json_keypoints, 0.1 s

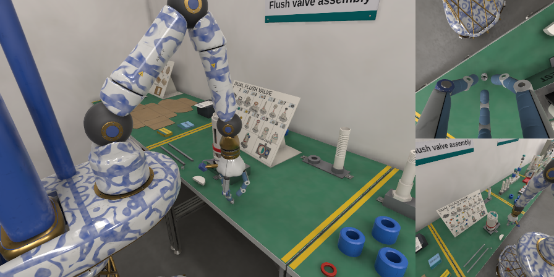R 363 -95 42, -1 0 -100, 89 46 -1, 28, tips 0 -22 147, 19 11 147, -19 11 147. Base. Camera -74 -606 593, 51 73 -45, 79 -60 -8
{"arm": {"points": [363.7, -94.7, 162.1, 341.8, -105.8, 42.3, 384.1, -83.8, 42.0], "thumb": [0.0, -22.0, 146.8], "index": [18.7, 11.2, 146.6], "middle": [-18.8, 10.7, 146.7]}, "base": [0.0, 0.0, 0.000]}

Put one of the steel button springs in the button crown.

{"arm": {"points": [364.7, -94.9, 145.9, 342.7, -106.0, 26.1, 385.3, -83.9, 25.8], "thumb": [0.0, -22.1, 146.9], "index": [19.0, 11.4, 146.7], "middle": [-18.7, 11.4, 146.9]}, "base": [0.1, 0.0, 0.000]}
